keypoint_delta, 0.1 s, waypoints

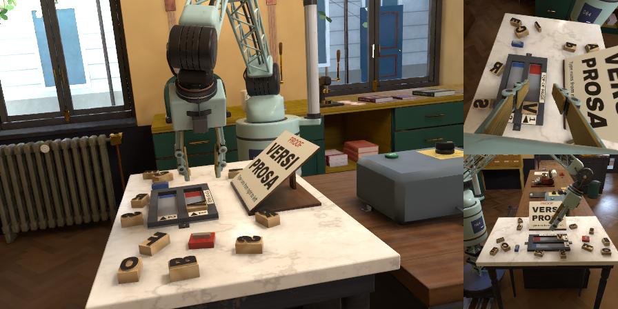R -98 252 948, -8 86 50, 99 1 14, 68. Base. Camera 356, -2 23 97, 100 8 0

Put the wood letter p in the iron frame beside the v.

R519491549499501499498497506 B500500500
